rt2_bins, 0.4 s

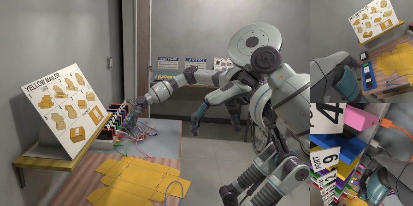R 775 -395 90, 37 93 7, 15 1 -99, 0, tips 24 51 134, 27 68 136, 9 56 79. L 458 449 479, 0 0 -100, -100 0 0, 119, tips 21 14 152, 30 -130 154, 6 -130 154. Base. Camera 730 1137 825, -9 -93 -35, -100 9 2

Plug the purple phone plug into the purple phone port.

0 129 132 129 161 129 103 255 128 130 127 129 126 127 128 128 128 128 128 128 128 128 128 0 128 128 128 128 128 128 128 128 128 128 128 128
